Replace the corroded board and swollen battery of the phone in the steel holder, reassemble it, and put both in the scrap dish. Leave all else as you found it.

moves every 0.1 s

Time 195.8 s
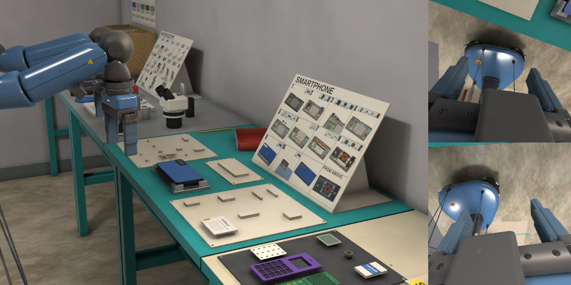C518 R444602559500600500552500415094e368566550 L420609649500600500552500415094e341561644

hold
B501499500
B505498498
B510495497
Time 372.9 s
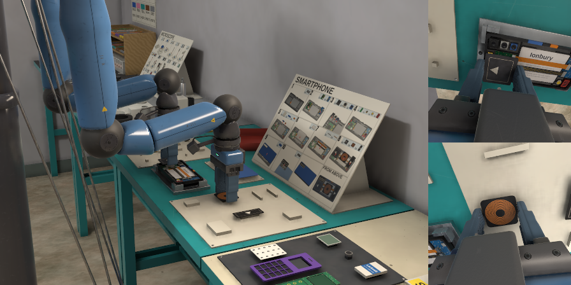C518 R506643585500600500541500409054e436590547 L466636633500600500540500408047e388590645

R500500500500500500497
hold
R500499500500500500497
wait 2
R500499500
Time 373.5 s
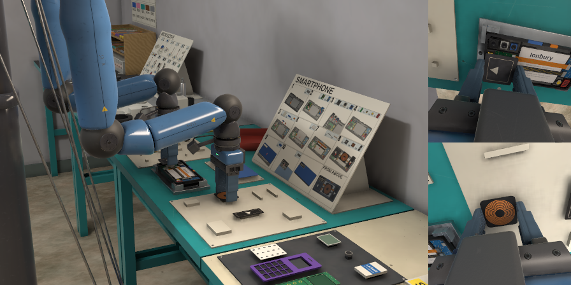C518 R506643585500600500541500409051e436590547 L466636633500600500540500408047e388590645

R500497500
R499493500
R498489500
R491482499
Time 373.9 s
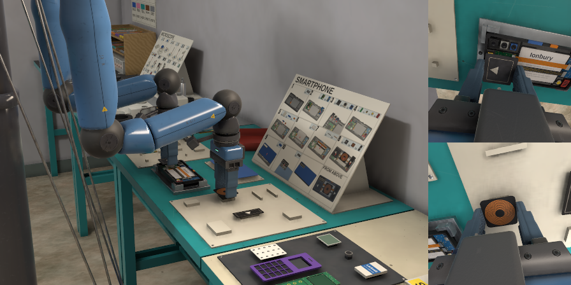C518 R506639585500600500541500409051e436590547 L466636633500600500540500408047e388590645

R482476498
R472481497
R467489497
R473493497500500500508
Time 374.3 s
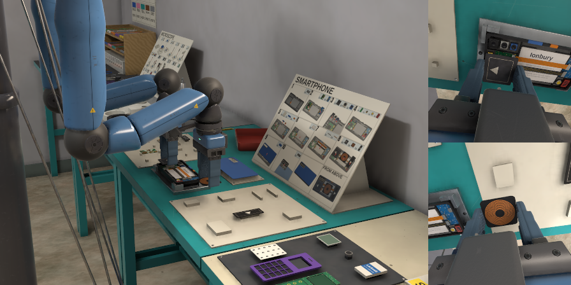C518 R493632584500600500541500409052e428590543 L466636633500600500540500408047e388590645

R483494498
R493496499
R499499500
hold
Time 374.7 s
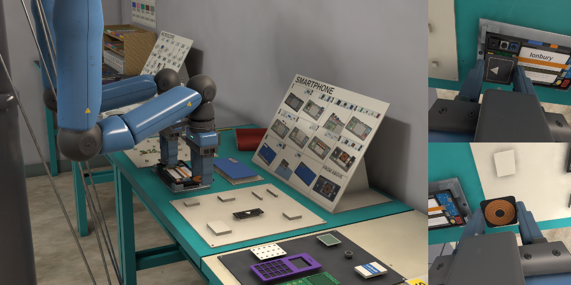C518 R491631583500600500541500409051e425590541 L466636633500600500540500408047e388590645

R500500500
hold
hold
L500504500
L500507500
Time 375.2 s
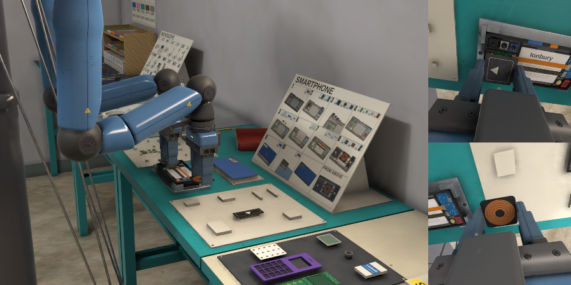C518 R491631583500600500541500409051e425590541 L466637633500600500540500408047e388590645

L500506500
L500503500
hold
hold
L500500500
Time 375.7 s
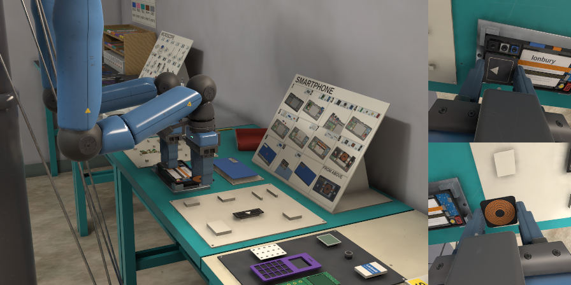C518 R491631583500600500541500409051e425590541 L466638633500600500540500408047e388590645

hold
L500500500500500500507
hold
hold
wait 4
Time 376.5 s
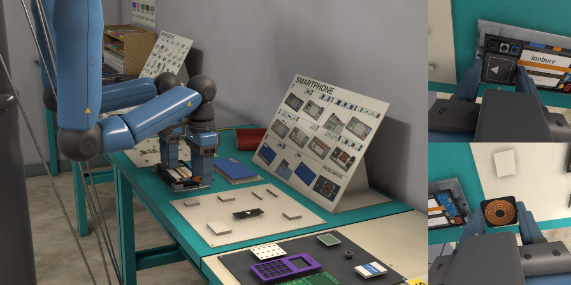C518 R491631583500600500541500409051e425590541 L466638633500600500540500408054e388590645

L500498500
L500496500
L500496500
hold
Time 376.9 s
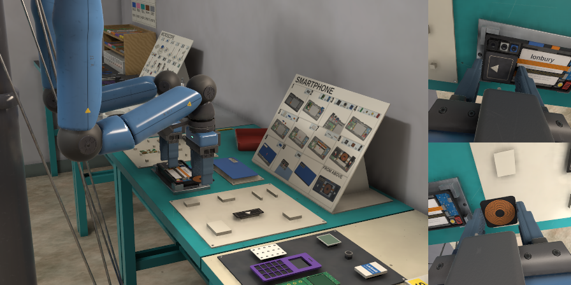C518 R491631583500600500541500409051e425590541 L466637633500600500540500408054e388590645

hold
hold
L500500500500500500466
hold
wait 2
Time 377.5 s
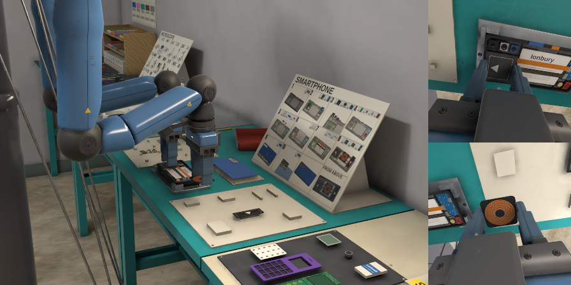C518 R491631583500600500541500409051e425590541 L466637633500600500540500408032e388590645

hold
hold
L499500500
L499501499
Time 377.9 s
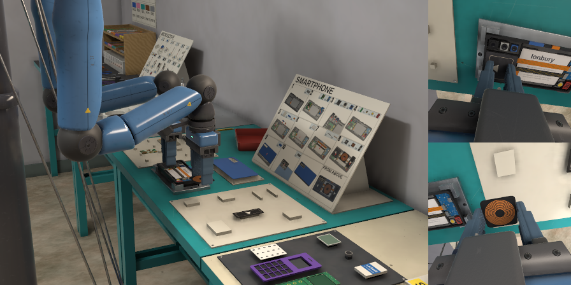C518 R491631583500600500541500409051e425590541 L466637633500600500540500408020e388590645

L499503499
L499505500
L500506500
L500507500
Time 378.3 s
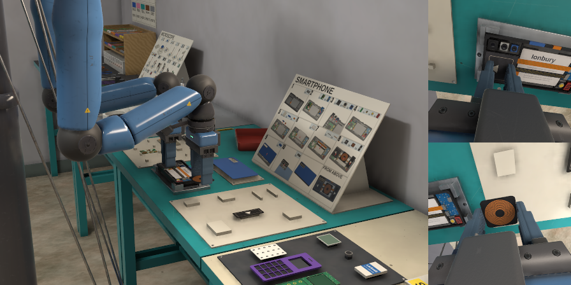C518 R490631583500600500541500409051e425590541 L466638633500600500540500408020e388590645

L500508500
L500508501
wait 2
L500499501
L500491501500502500500
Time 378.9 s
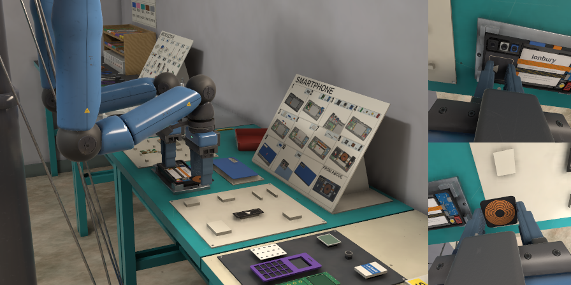C518 R490631583500600500541500409051e425590541 L466639633500600500540500408020e388590645

L500489502500512500500
L499493504500523500500
L496495509500528500500
L494494514500529500500
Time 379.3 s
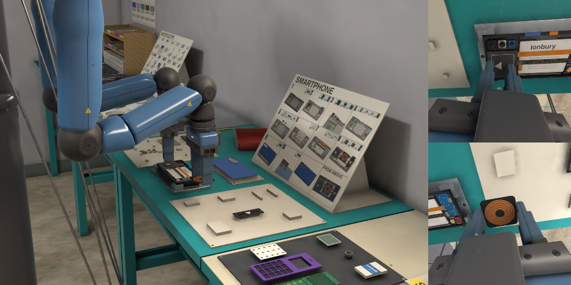C518 R491631583500600500541500409051e425590541 L465635635500600500512500401020e387590645

L494496518500529500500
L495498519500529500500
L495499518500530500500
L494499518501530500500
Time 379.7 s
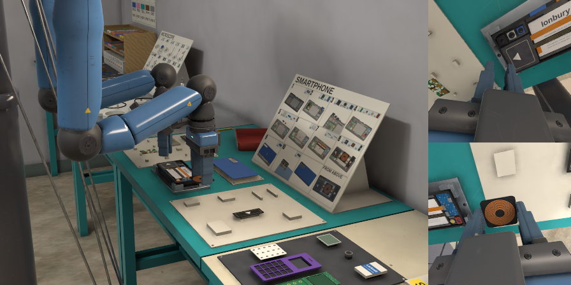C518 R491631583500600500541500409051e425590541 L463634643500600500467500406020e384590645

L494499518501529500500
L494498518500529500500
L494497519500530500500
L494497518500530500500
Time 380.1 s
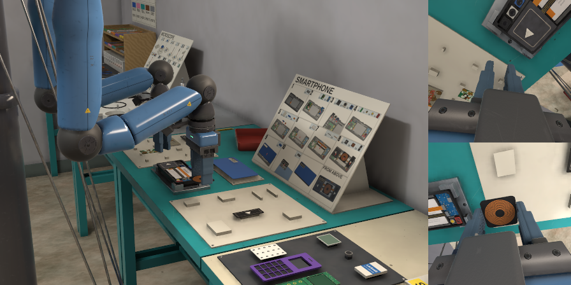C518 R491631583500600500541500409051e425590541 L460633651500600500429500429020e382590644

L494496517500528500500
L495495516501524500500
L496496512501516500500
L497497507500508500500
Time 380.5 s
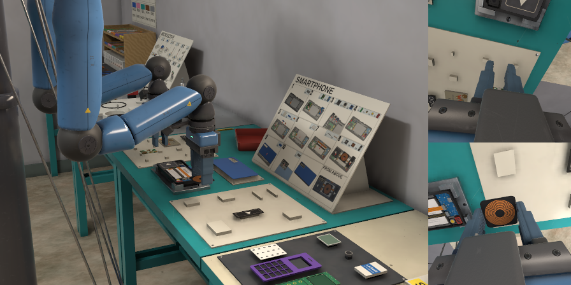C518 R491631583500600500541500409051e425590541 L458631658500600500409500458020e381590643

hold
hold
hold
R497502507
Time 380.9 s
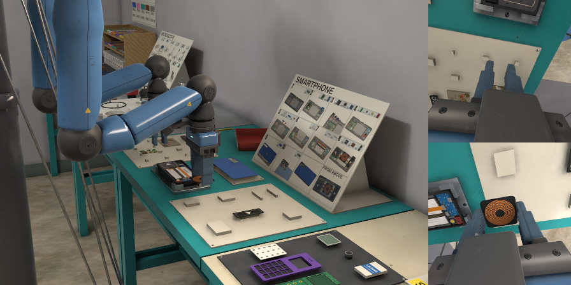C518 R491631583500600500541500409051e425590541 L457631659500600500408500460020e381590643

R493504515
R488505527
R484505539
R481505545 L500500501
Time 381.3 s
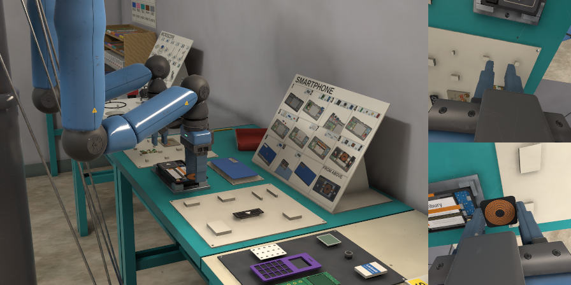C518 R487633592500600500541500409051e428590541 L457631659500600500408500460020e381590643

R479503547
R480502546
R482502542
R487504530
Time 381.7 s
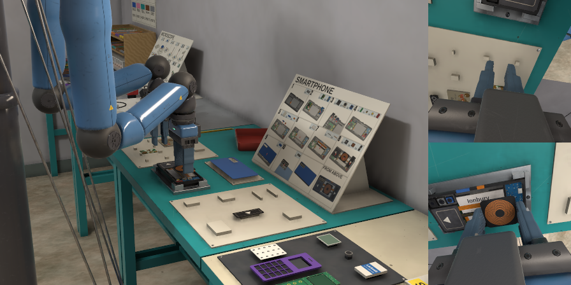C518 R477634614501600500541499409051e435590548 L457631659500600500408500460020e381590643

R493506517
R497505506
hold
R500500500
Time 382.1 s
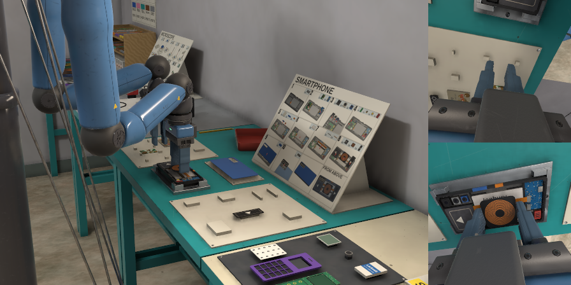C518 R475636619500600500541500409051e435590550 L457631659500600500408500460020e381590643

hold
R500500500
R500503500499500501500
R500507500
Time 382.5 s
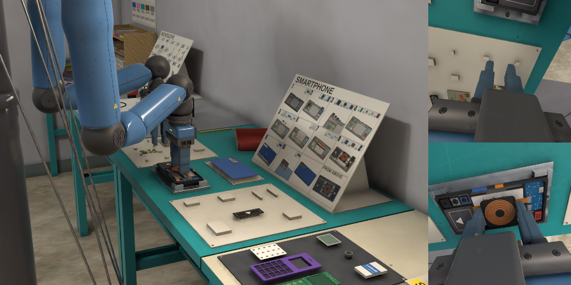C518 R475637619499600499541500409051e436590550 L457631659500600500408500460020e381590643

R500506500
R500503500
R500501500
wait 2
R500500500500501500510
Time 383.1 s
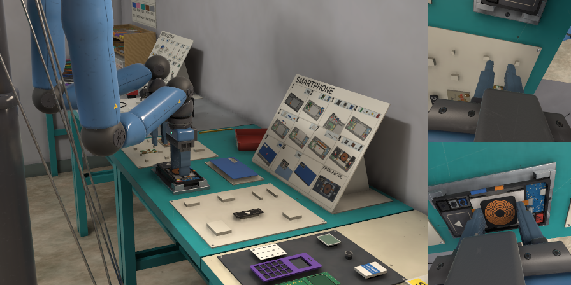C518 R475639619499600499541500409051e436590550 L457631659500600500408500460020e381590643

R500500500500501500505
R500500500500500500500
hold
hold
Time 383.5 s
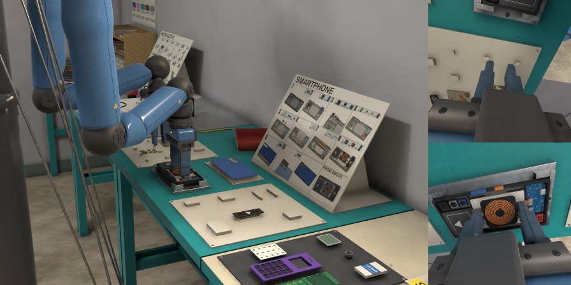C518 R475639619499600499540500408056e436590550 L457631659500600500408500460020e381590643

hold
R500498500
R500496500
R500496500
hold
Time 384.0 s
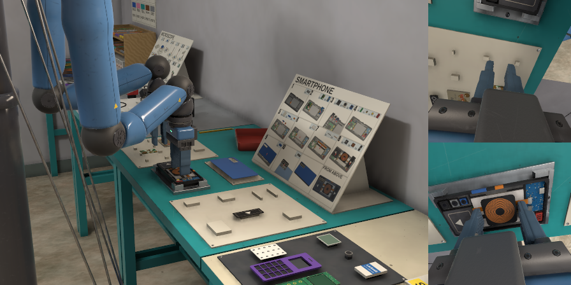C518 R475638619499600500540500408056e436590551 L457631659500600500408500460020e381590643

R499499500
hold
R500500500
R500500500500500500467
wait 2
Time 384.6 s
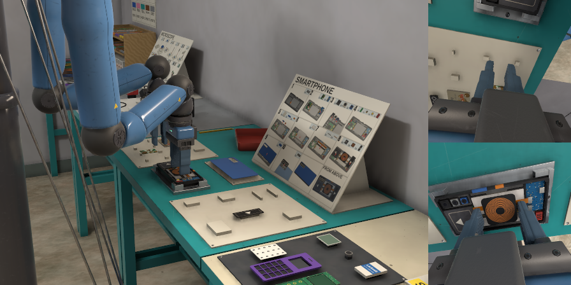C518 R475638619499600499540500408056e436590551 L457631659500600500408500460020e381590643

hold
hold
hold
hold
R500501500
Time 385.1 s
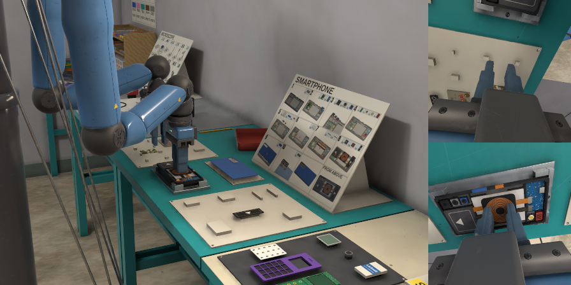C518 R475638619499600499540500408023e436590551 L457631659500600500408500460020e381590643

R500503500
R500504500500500499500
R500505500
R500506500
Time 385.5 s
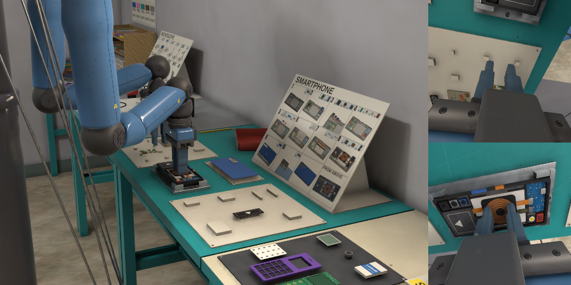C518 R475639619500600499540499408023e436590550 L457631659500600500408500460020e381590643

R500507500
hold
hold
R500498500500500501540
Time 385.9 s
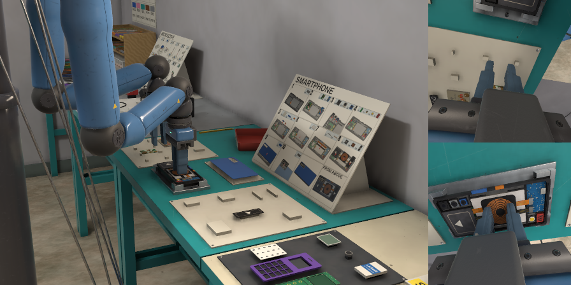C518 R475639619500600500540500408023e436590550 L457631659500600500408500460020e381590643

R502490497500497501540
R513486483500486500540
R524489466500473500540
R530494457500467500540
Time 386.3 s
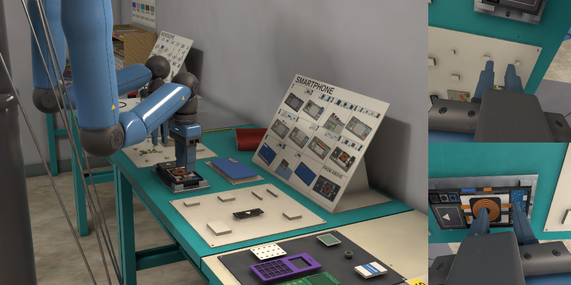C518 R481634612500600500559500419045e435590548 L457631659500600500408500460020e381590643

R532497454500466500536
R533499454500466499500
R533500454500465499500
R533500454499465499500
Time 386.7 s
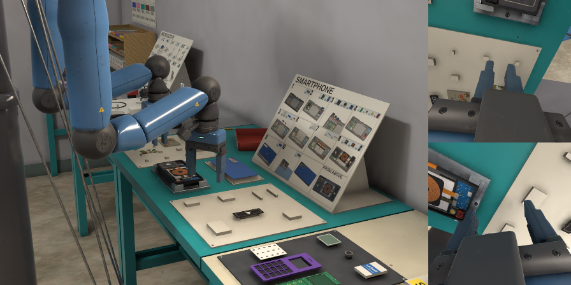C518 R495634592500600501591501459081e432590545 L457631659500600500408500460020e381590643

R533500454499466499500
R533500454499466500500
R533500454499466500500
R532502456499467499500
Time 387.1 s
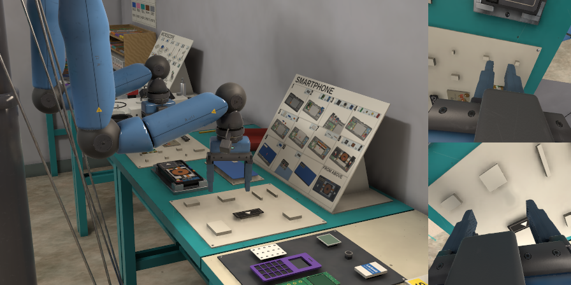C518 R507634574499600500600501504081e435590547 L457631659500600500408500460020e381590643

R530505460499471499500
R520509472499481499500
R510511486500491500500
R504507495
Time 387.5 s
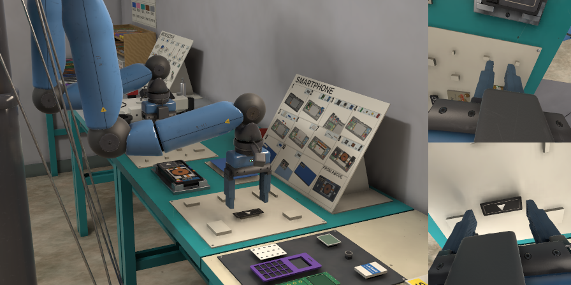C518 R518638559499600500592501539081e440590547 L457631659500600500408500460020e381590643

hold
hold
R500503500499500499500
R501506500
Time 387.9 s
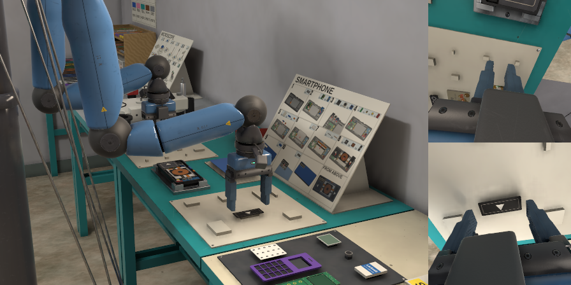C518 R519638559500600500592500540081e440590547 L457631659500600500408500460020e381590643

R501509500
R500510500
R500508500
R500505500
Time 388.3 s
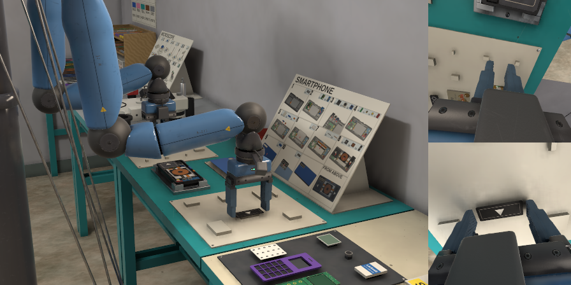C518 R519642559500600499592500540081e440590547 L457631659500600500408500460020e381590643

R500502500
hold
hold
R500500500500500500497
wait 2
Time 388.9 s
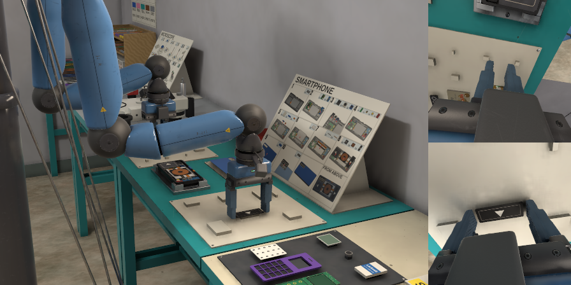C518 R519643559500600499592500540081e440590547 L457631659500600500408500460020e381590643

hold
R500500500500500500497
hold
R500500500500500500497
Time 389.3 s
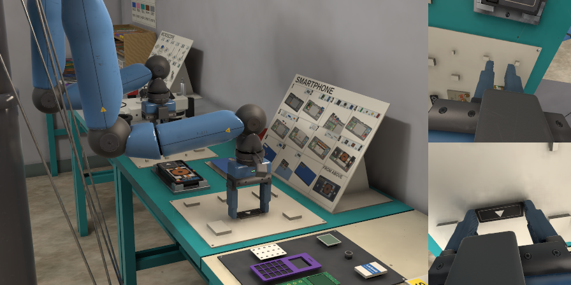C518 R519643559500600499592500540073e440590547 L457631659500600500408500460020e381590643

hold
R500499500500500500497
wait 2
R499498500
R499494501
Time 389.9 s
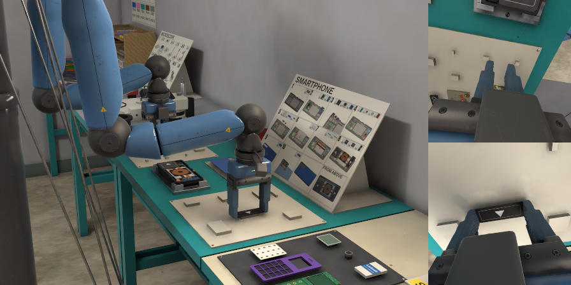C518 R519643559500600499592500540072e440590547 L457631659500600500408500460020e381590643

R498490502
R492485510
R482481523
R473483533
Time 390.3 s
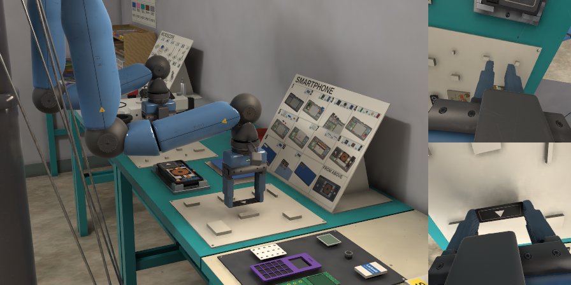C518 R515637564500600499592500540072e438590547 L457631659500600500408500460020e381590643

R468490539
R466497542
R466500542
R466500542
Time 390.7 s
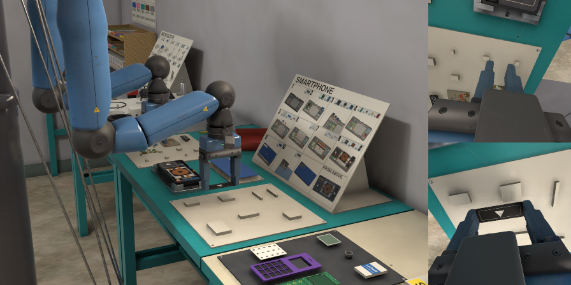C518 R500634582501600499592500540072e431590545 L457631659500600500408500460020e381590643

R466501543
R467501542
R468501541
R473503534
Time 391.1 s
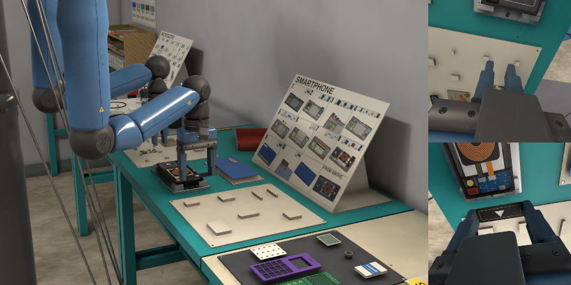C518 R486634600501600499592500540072e431590544 L457631659500600500408500460020e381590643

R483506521
R492506510
hold
R500500501
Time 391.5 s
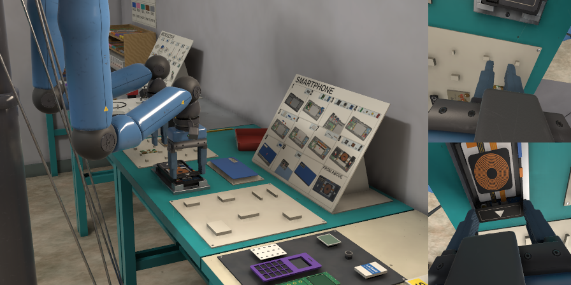C518 R481636606500600499592500540072e432590544 L457631659500600500408500460020e381590643

hold
hold
R500504500
R500507500501500500500
